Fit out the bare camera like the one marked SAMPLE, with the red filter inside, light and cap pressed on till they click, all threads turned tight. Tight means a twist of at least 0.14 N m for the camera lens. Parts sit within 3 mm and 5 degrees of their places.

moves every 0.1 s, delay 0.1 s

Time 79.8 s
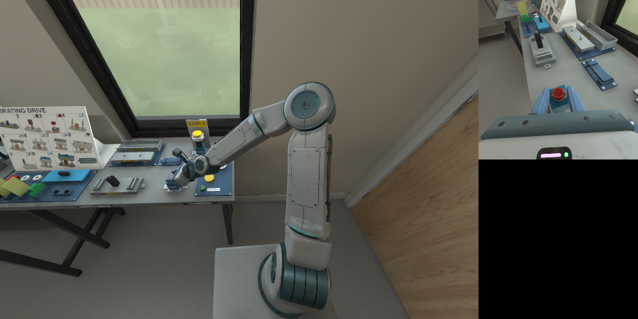C548 R429639349421558519523500597034e543548329

R515483513497500487500
R520492517496500483500
R522497518495500481500
R523499518495500481500
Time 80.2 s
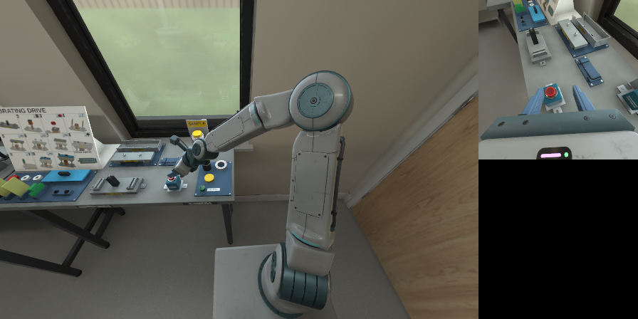C548 R434633354431570517523500597057e540538317

R522500518496500482500
R523501518496501482500
R523501519495501481500
R523501518495500481500e485505505
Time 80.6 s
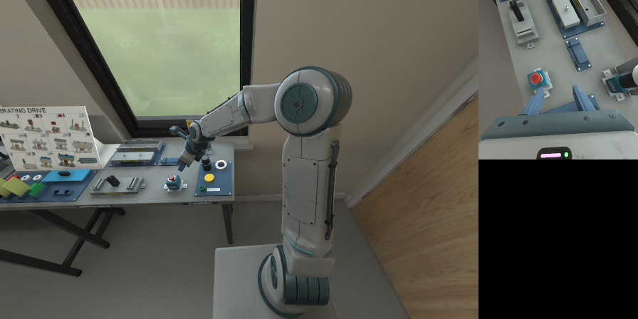C548 R443633361451587512523500597057e532534310

R523502518495500481500e487507510
R525502518496501481500e486509512
R523501518496501481500
R522501517496500482500
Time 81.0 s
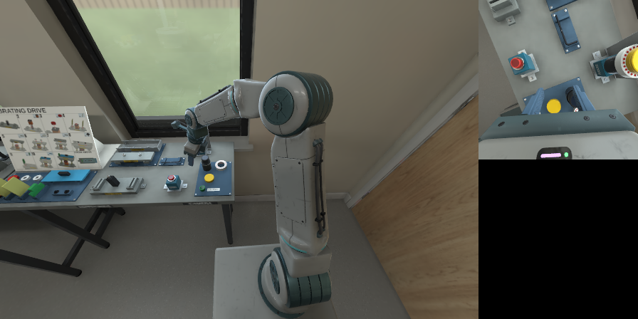C548 R453633369476597506523500597057e526537313

R520500516496500484500
R515500511497500488500
hold
R502500501
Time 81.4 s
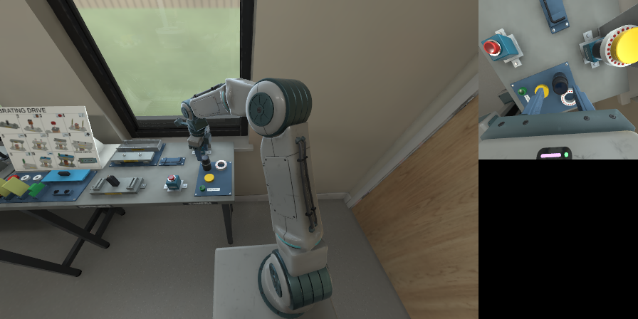C548 R461634375498600501523500597057e520541318

hold
hold
R500509500
R500519501
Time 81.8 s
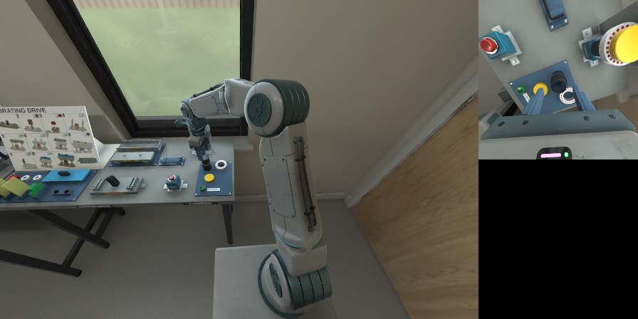C548 R461634376500600500523500597057e520541318

R501526501
R500527501
R500524500
R500521501
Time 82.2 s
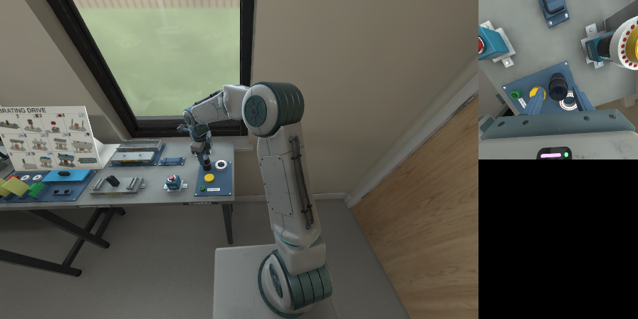C548 R462643376500600501523500597057e519544321

R501514501
R501508500
R500503500
R500501500
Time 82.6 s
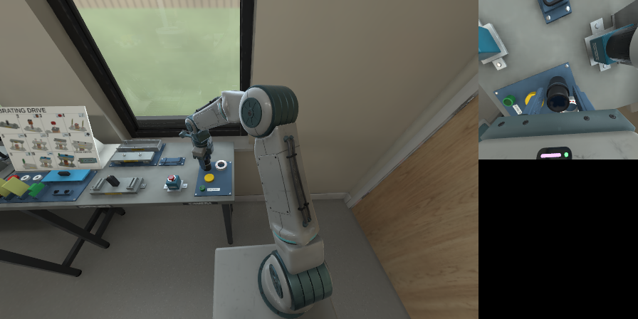C548 R462649376500600500523500597057e518546323

hold
R500500500500500500460
R500499500500500500460
R500500500500500500460
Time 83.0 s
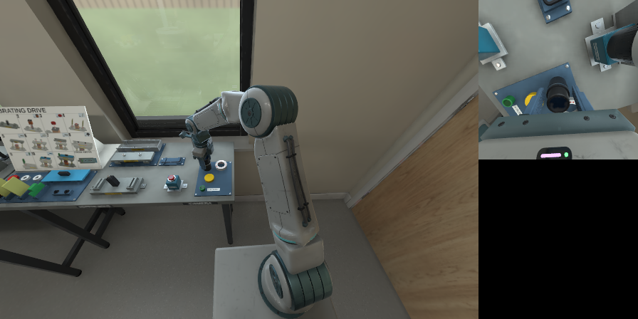C548 R462650376500600500523500597042e517546323

R500499500500500500490
R500499500500500500490
R500499500500500500490
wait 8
R498487497500498500500
R495475495500494500500
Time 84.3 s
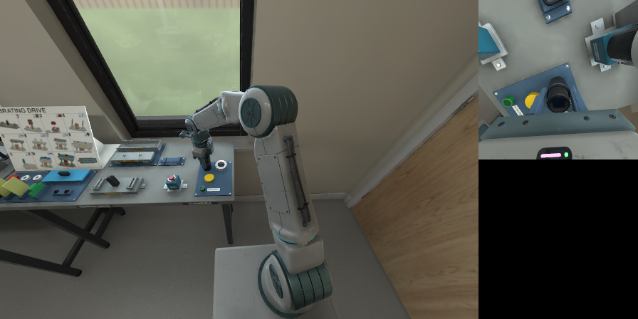C548 R462649376500600500523500597042e517546323

R489472491500489500500e504493492
R485479488500484500500
R482485486500482499500
R481487485500481499500
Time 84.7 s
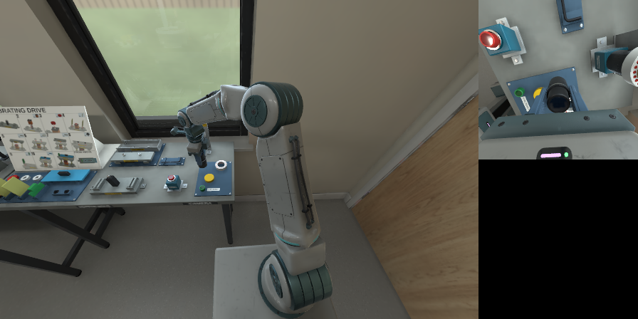C548 R457639372500600500505500600042e518543320

R482490485500481500500
R482491485500481500500
R482491485500481500500
R481491485500481500500
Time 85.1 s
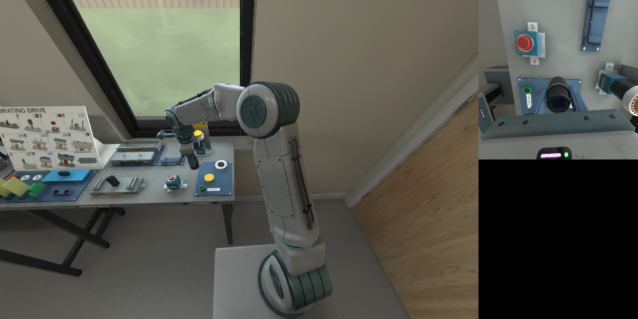C548 R449635366500600501478499598042e516543318

R482492486500482500500
R482491485500482500500
R482491485500481500500e496502502
R482491486500481500500
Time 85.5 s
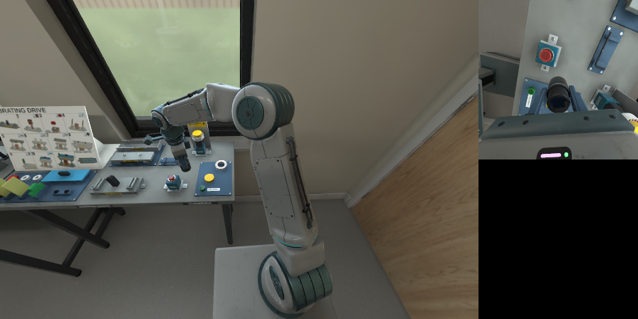C548 R442632360500600500453499589042e514543318

R485492488500483500500
R486493488500486500500
R492496493500491500500
R497498498
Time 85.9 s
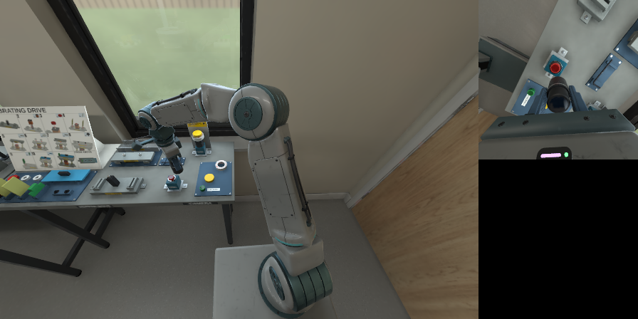C548 R436629355499600500435499576042e513543318

hold
hold
R492501492
R485503485
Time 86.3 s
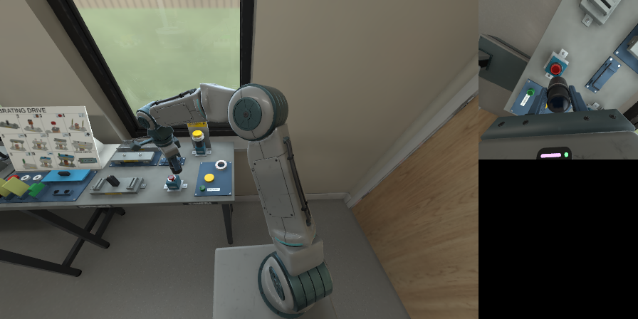C548 R435629355499600500434499575042e512544318

R484505483
R489506488
R494509494
R497511498
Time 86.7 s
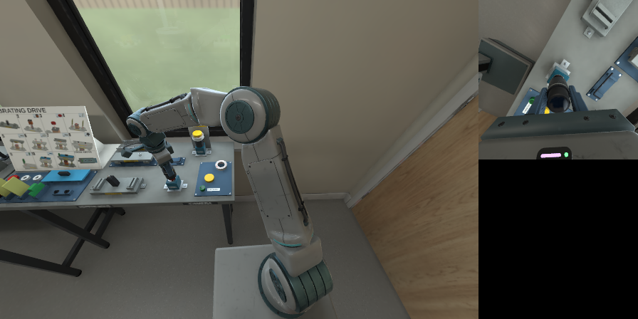C548 R430631349500600500434499575042e508544317

R500508500
hold
hold
hold
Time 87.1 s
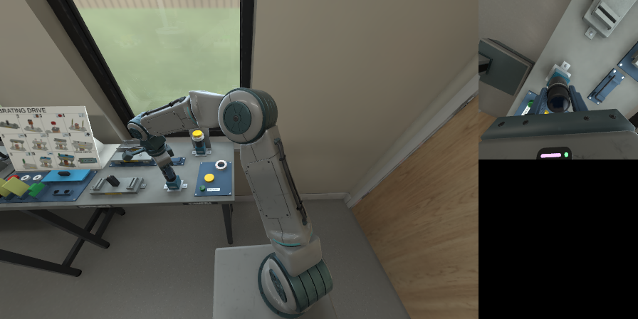C548 R429634349499600500434499575042e507545318

R500501500
R500502500
R500504500
R500504500
hold
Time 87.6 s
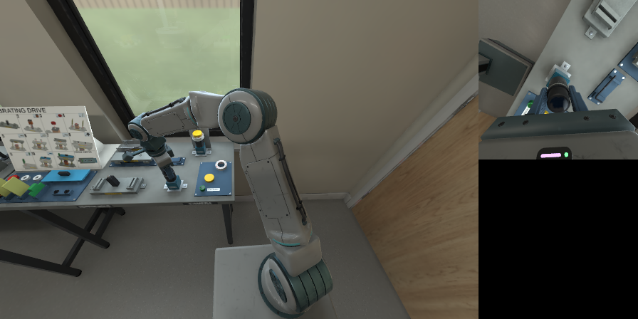C548 R429635349500600500434500575042e507546318

hold
hold
R500500499500512500500
R500500499500526500500e497498496
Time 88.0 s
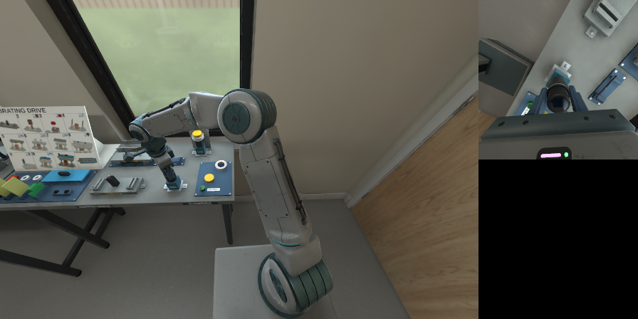C548 R429636349500600500434500575042e507546318

R500499499500541501500
R500499499500550501500
R500499499500547501500
R500500499500536501512
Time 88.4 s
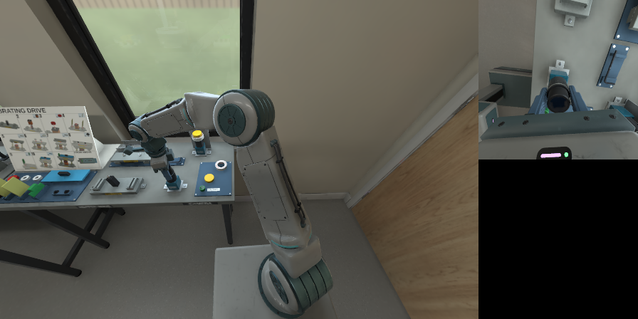C548 R429636349500600500479499598042e505544315

R500500499500520501500
hold
R500500500500501500500
R500500500500498500500
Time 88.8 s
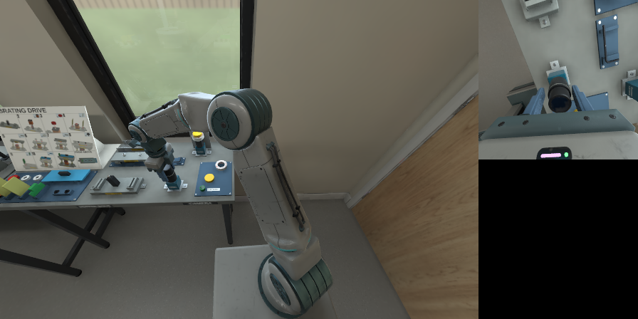C548 R429636349500600501513499599054e503543312

R500500500500486500500
R501500501500472499500e506504509
R501500501500458499500
R500500500500448499500
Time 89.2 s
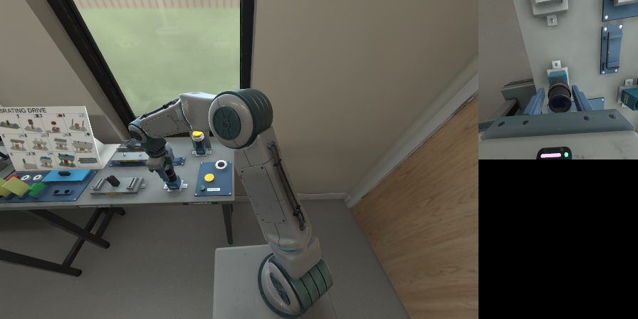C548 R429636349500600501494499600054e504544314

R500500499501443499500e509506514
R500500500501441499500
R501500501500441499500
R501500500500442499500e509509516
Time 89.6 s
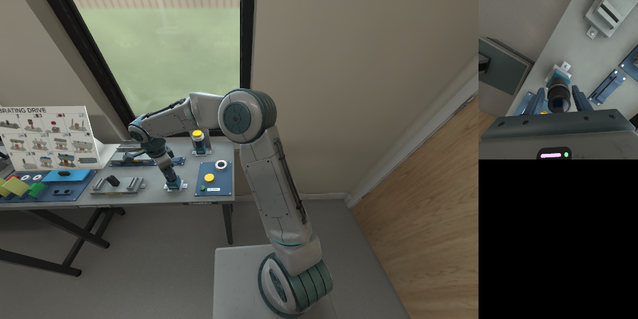C548 R429636349500600501426499567054e508546319

R500500500500442499500
R500501500500442499500
R500501500501441499500e508512516
R500501500501441499500
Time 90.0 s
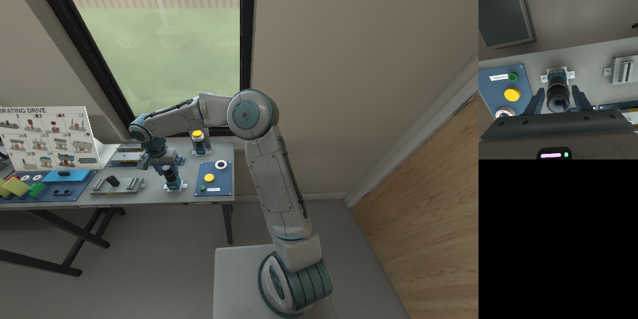C548 R429636349500600500400500490054e511550326

R501500500500442499500
R500500500500442499500e507514517
R500500500500442499500
R500501500501442499500e506517516
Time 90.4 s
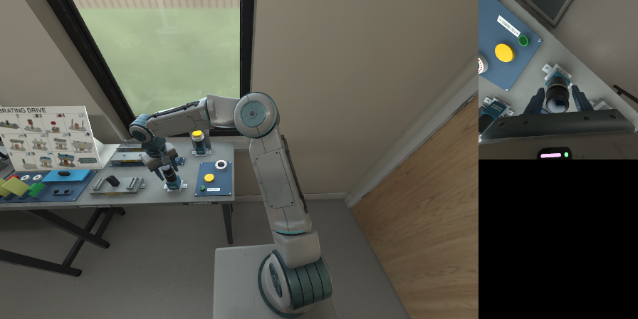C548 R429636349500600500441500420054e514556332

R500500499501442499500
R501500500500441499500
R500500500500441499500e504517514
R500501500500442499500
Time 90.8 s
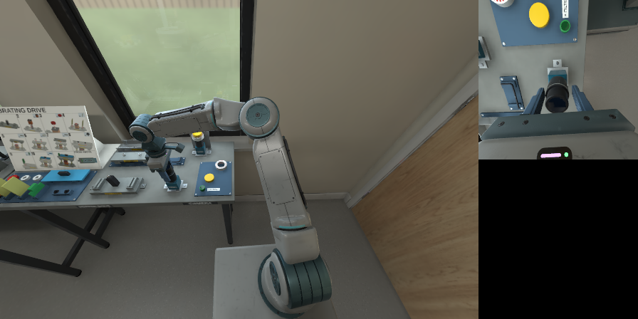C548 R429636349500600500519500402054e516562338

R500501499501442499500e503518513
R500500500501442499500
R500500500500441499500
R500500500500441499500e502518511
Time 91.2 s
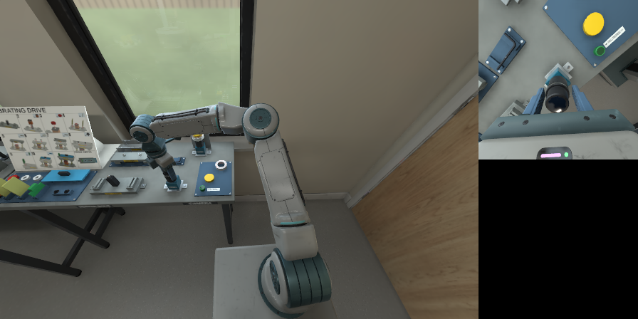C548 R429636349500600501585500448054e517569344

R501501499500442499500
R500501500500442499500
R500500500500441499500e500516508
R500500499500443500500
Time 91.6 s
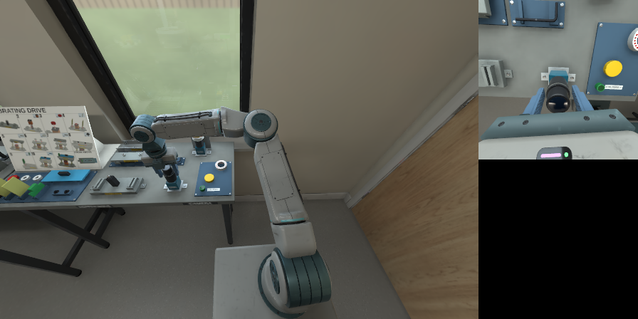C548 R429636349500600500596500528054e518576347

R501500500500451500500e501514507
R500500500501462500500
R500500500500478500500
R500500500500492500500
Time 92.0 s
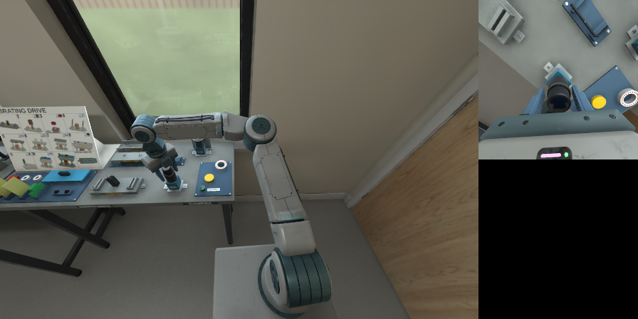C548 R429636349500600501555500583054e518581350

hold
R500500500500500500460
R500500499500500500460
R500500498500500500460
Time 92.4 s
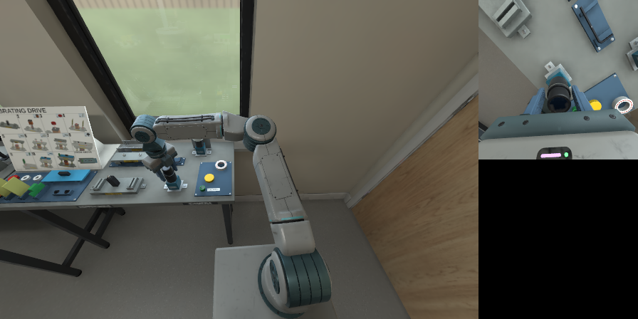C548 R430636349500600501549500587043e518582350

R500500499500500500490
R500500499500500500490
R499500498500500500490
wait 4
R499500498500514500500
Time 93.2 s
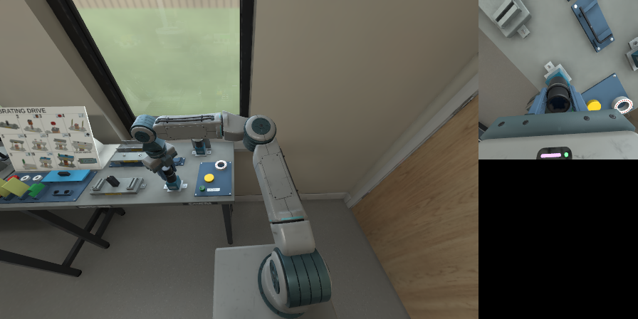C548 R429636349500600501549500587042e518582350

R499500498500529500500e499495497
R499500498500544501500
R499500499500553501500e500488494
R499500499500558501500
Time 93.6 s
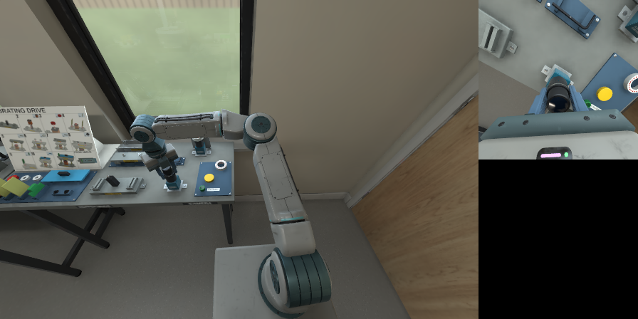C548 R429636349500600501582499557042e518579349

R499499499500559502500e500484492
R500499499500559502500
R500499499500559502500e501484491
R500499499500560502500
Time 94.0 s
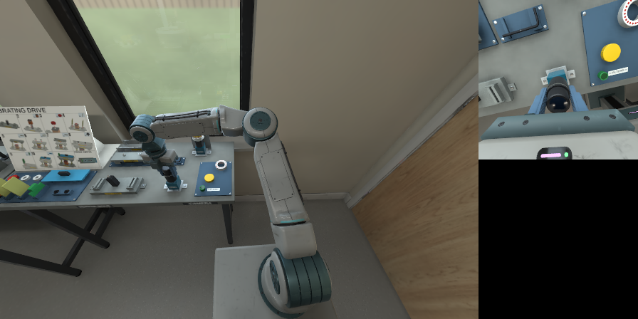C548 R430636349501600501598499479042e517573346

R500499499500560502500e500483490
R500499499500559502500
R500499499500559502500e500483488
R500499499501559502500
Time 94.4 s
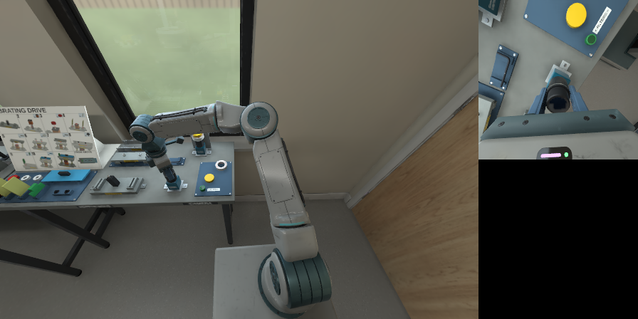C548 R429636349501600500550499414042e516566341

R500498499501560502500e498482486
R500498499501560502500
R501498499501559501500
R501498499501559501500e495483484
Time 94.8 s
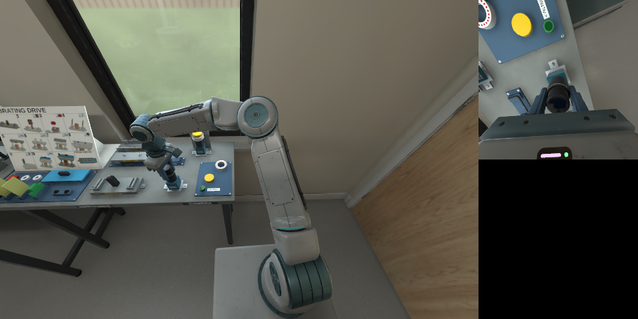C548 R429636349500600500469500405042e515560336

R501498499501559501500
R501498499500559501500
R500497498500560501500e494486483
R500497498500560501500
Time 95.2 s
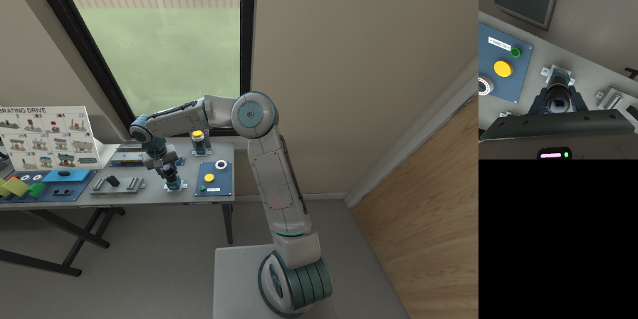C548 R430637349500600500409501458042e512554330

R500497498500559502500
R500497498500559502500
R500497498500559502500e494489484
R499497498500559502500
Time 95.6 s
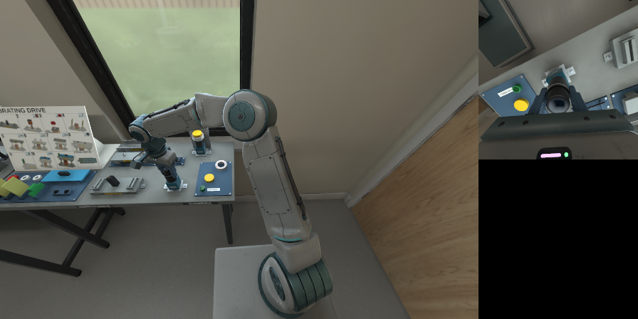C548 R430637349501600500408501539042e509549323

R499497498500559503500
R499496498501560503500e495490484
R499496499501558502500
R499496499501550502500
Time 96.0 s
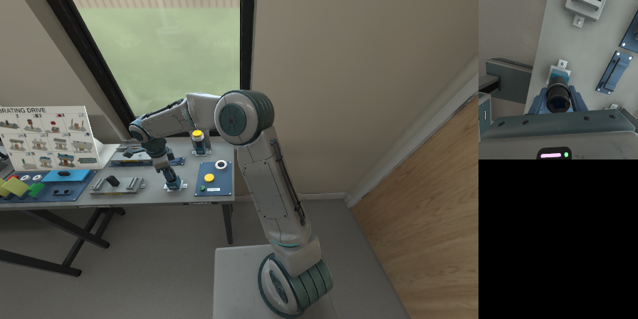C548 R430637349501600499467501594042e506546317

R499496499501539502512
R499496499501523502500
hold
hold
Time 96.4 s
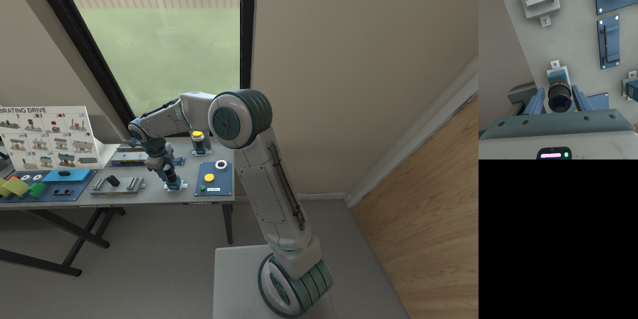C548 R429636349500600500513500599054e504544313

R500500501501498500500
R500500500501486500500
R500500500500472499500
R501501500500458499500e507505512
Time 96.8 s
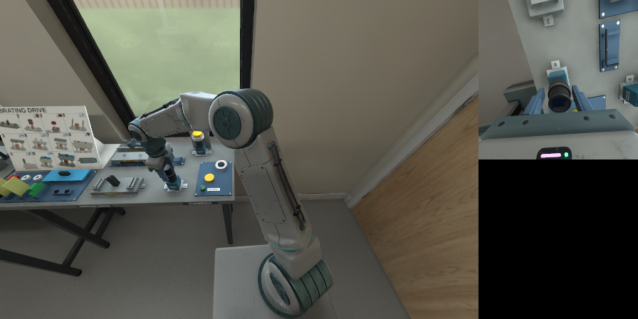C548 R429636349500600501500499600054e504544313

R500500500500448499500
R501500500500443499500
R500500500501441499500e509508515
R500500500501441499500
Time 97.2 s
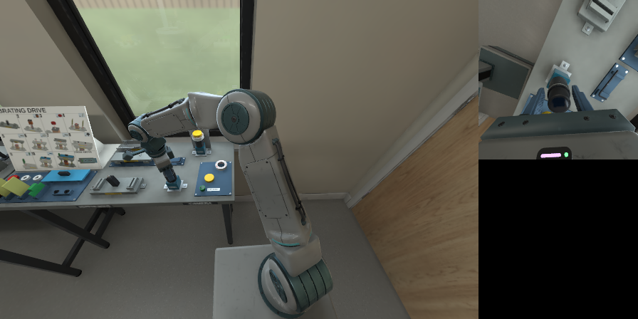C548 R430636349500600500433500574054e507546318

R501500500500442499500
R500500500500442499500e509510517
R500501500500442499500
R501501501500442499500
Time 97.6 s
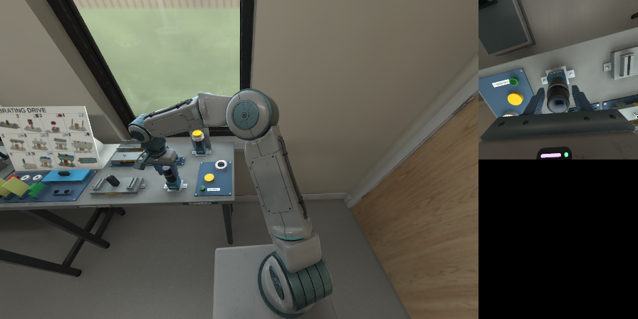C548 R429636349500600501400500500054e510549324

R500500500500441499500e508513516
R500500500501441499500
R500501500501442499500e507515517
R500501499500442499500
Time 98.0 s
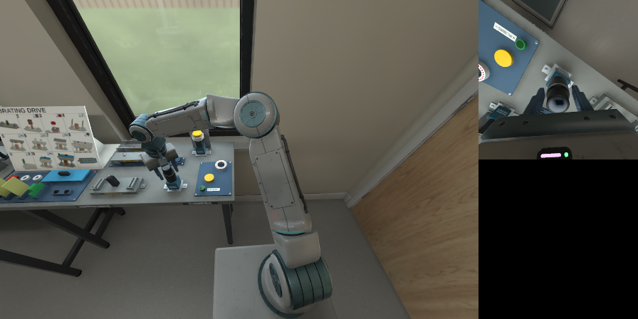C548 R429636349500600501433500426054e513554331

R500501500500442499500
R500500501500442499500e505516514
R500500499501441499500
R500500500501441499500e505518514
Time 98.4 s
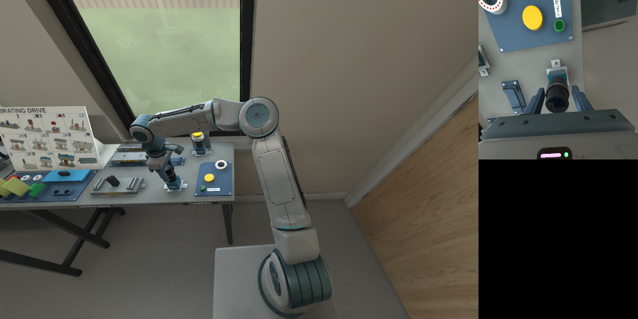C548 R429636349500600500509500400054e516561337

R501500500500442499500
R501501500500442499500
R500501500500442499500e502517512
R500500499501441499500
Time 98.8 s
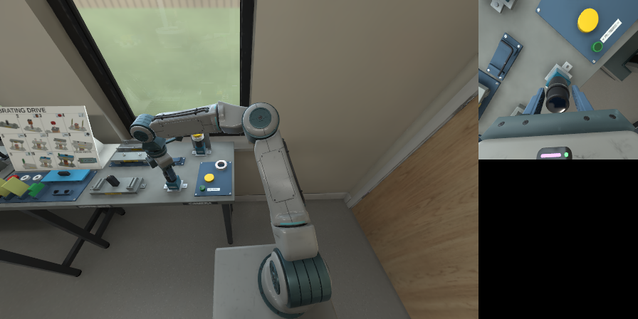C548 R429636349500600500580500440054e517567342

R500500500500441499500e501518511
R500500499500442499500
R500501500500442499500e501518509
R500500500501442500500
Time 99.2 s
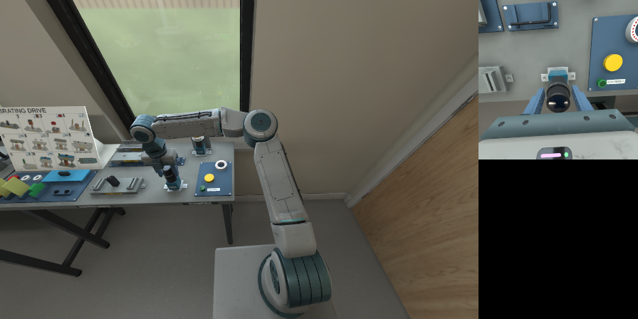C548 R429636349500600500598500518054e518575347

R500500500500443500500e501515507
R500500500500451499500
R500501500500462499500e499512505
R500500499500478500500
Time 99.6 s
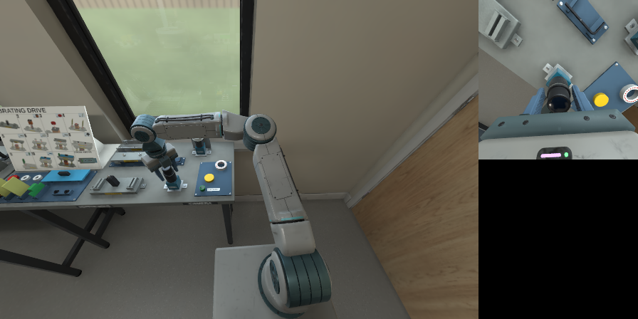C548 R429636349500600500560500580054e518580350

hold
R500499500500499500500
R500499500500500500460
R501500500500500500460
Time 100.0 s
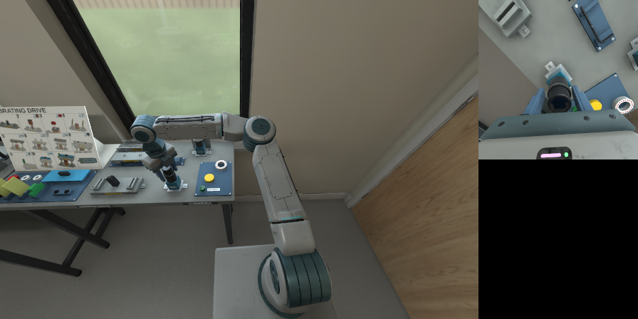C548 R429636349500600500549500587054e518582350

R501500500500500500460
R500500498500500500490
R500500499500500500490
R500500499500500500490
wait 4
R500500498500514500500
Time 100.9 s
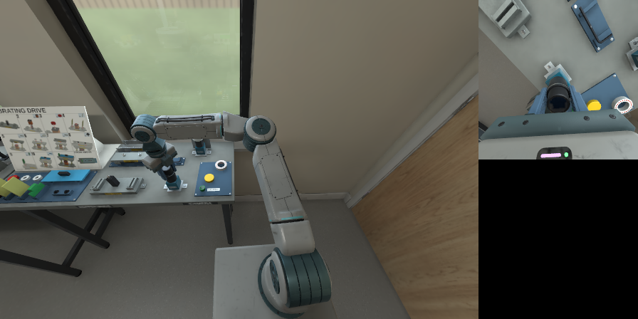C548 R429636349500600500549500587042e518582350

R500500499500529500500
R500500499500544501500e500489495
R500500499500553501500
R500500499500558501500e500487494
